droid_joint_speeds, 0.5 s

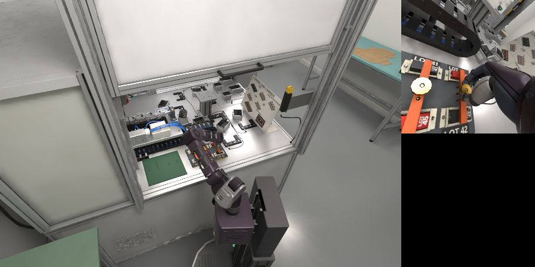R joints 131 43 90 110 -64 -36 -81, 56 -637 63, 0 0 -100, -19 -98 0, 16, tips 10 23 104, 20 50 105, 5 54 106, -8 34 50, -18 33 45. Torso joints 602. Base. Camera 200 480 1252, -2 -72 -69, -100 3 0

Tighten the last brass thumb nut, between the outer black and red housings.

[0.23, -0.08, 0.16, -0.10, -0.83, 0.77, 1.31, 0.99, 0.003, 0.002, -0.002, 0.000, 0.000, 0.000, 0.000, -0.002, -0.002, -0.002, 0.002, -0.004, 0.000, 0.003, -0.005, 0.000, 0.000, 0.000, 0.000]
